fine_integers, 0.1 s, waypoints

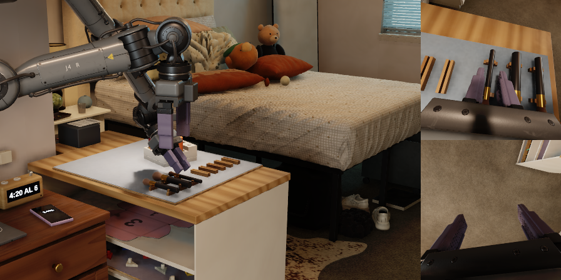R 500 7 1118, 0 0 -100, 0 100 0, 94. L 318 579 857, 66 -26 -71, -36 -93 0, 26. Base. Camera 928 -1193 1460, -27 93 -27, 96 28 0
50038,658,111769,1,-31414,-7,9400,31835,57914,85652,27311,-5107,11337,2551,0,0,0

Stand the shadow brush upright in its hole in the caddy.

50050,656,111670,2,-31416,-1,9400,31765,58034,83953,27254,-5282,11256,2551,40,33,1
